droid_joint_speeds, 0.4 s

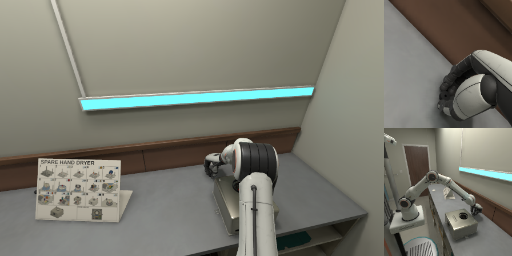R joints 22 42 88 47 30 -87, 762 -174 23, 5 1 -100, 98 21 5, 19, tips 21 46 177, 34 86 178, 9 86 178, -14 57 94, -30 55 85. Torso joints 541. Base. Camera 31 134 776, 86 -21 -47, -24 -97 0

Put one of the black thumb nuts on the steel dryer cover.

[0.00, 0.00, 0.00, 0.00, 0.00, 0.00, 0.99, 0.002, 0.029, -0.009, -0.002, -0.009, -0.004, 0.000, -0.009, -0.004, 0.000, -0.001, -0.010, 0.001, 0.000, -0.010, 0.000, 0.000, 0.000, 0.000]
